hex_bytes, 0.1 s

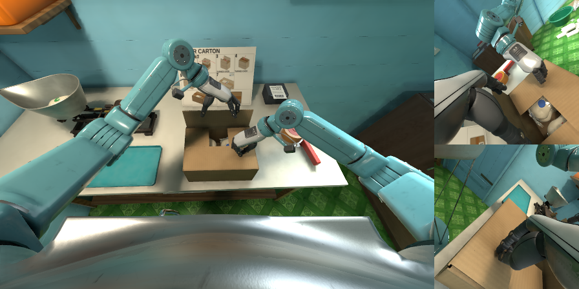R 93 489 265, 0 100 0, -100 0 -1, 0, tips 13 41 123, 23 49 125, 4 49 125. L 7 384 365, 0 100 0, -100 0 -1, 96, tips 15 12 123, 21 -104 125, 4 -106 125. Base. Head 0 58. Camera 638, 0 85 53, 100 0 0

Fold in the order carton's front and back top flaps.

800800800800800800FFF8008008008008008008008008006CA801820800800800000800800800800800800800800800800800800800800
